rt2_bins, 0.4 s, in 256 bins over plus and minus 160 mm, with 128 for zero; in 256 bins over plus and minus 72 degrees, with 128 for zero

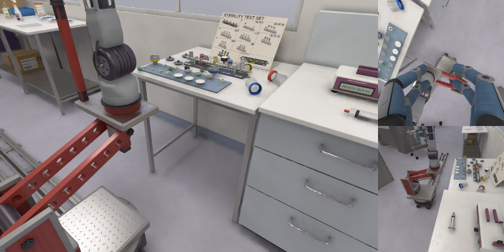R 320 -322 1309, 0 0 -100, -85 -53 0, 49, tips 18 -34 146, 18 31 146, -18 31 146, -18 -31 146. Base. Camera -240 -769 1316, 67 50 -55, 60 -80 0

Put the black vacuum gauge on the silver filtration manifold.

0 175 94 130 129 127 207 151 128 128 128 128 128 128 128 128 128 128 128 128 128 128 128
